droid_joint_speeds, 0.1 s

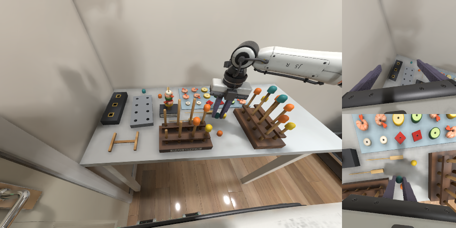R joints 100 51 -100 100 -84 86 -113, 472 -260 73, 0 0 -100, -32 -95 0, 23. L joints 142 0 -125 37 117 -94 50, 611 155 483, 52 25 -82, 42 -91 0, 128. Torso joints 351. Camera 149 -9 459, 67 -8 -74, -11 -99 0

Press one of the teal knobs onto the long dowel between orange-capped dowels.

[0.34, -0.11, 0.25, -0.05, 0.31, 0.44, 0.00, 1.00, 0.00, 0.00, 0.00, 0.00, 0.00, 0.00, 0.00, 0.00, 0.000]
